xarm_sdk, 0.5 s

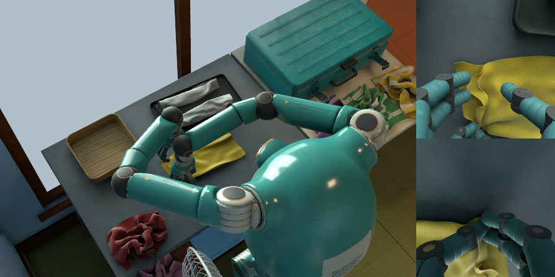R 352 219 803, 0 4 -100, 2 100 4, 0, tips 0 -6 144, 12 3 145, -12 3 146. L 452 204 830, 0 3 -100, -2 -100 -3, 34, tips 0 26 145, 12 -25 147, -12 -25 147. Base. Camera -393 620 2466, 43 -29 -85, -53 -85 2
right.set_servo_cartesian([352.0, 219.2, 802.8, 177.9, 0.1, 179.0])
right.set_gripper_position(0)
right.move_thumb(0.0, -6.2, 143.6)
right.move_index(11.5, 3.4, 144.8)
right.move_middle(-11.5, 2.9, 145.8)
left.set_servo_cartesian([451.9, 203.8, 829.7, -178.0, -0.2, -1.0])
left.set_gripper_position(227)
left.move_thumb(0.0, 26.0, 144.9)
left.move_index(11.5, -25.0, 147.3)
left.move_middle(-11.5, -24.5, 147.1)
base.move(0.0, 0.0, 0.0)

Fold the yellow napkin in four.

right.set_servo_cartesian([351.9, 219.5, 803.0, 177.9, 0.1, 179.0])
right.move_thumb(0.0, 15.3, 130.5)
right.move_index(11.5, -12.1, 136.1)
right.move_middle(-11.5, -16.6, 134.9)
left.set_servo_cartesian([449.3, 217.0, 814.7, -178.9, -0.6, -0.7])
left.set_gripper_position(211)
left.move_thumb(0.0, 25.1, 145.9)
left.move_index(11.5, -23.5, 146.3)
left.move_middle(-11.5, -24.1, 147.0)
base.move(-0.1, 0.0, 0.0)
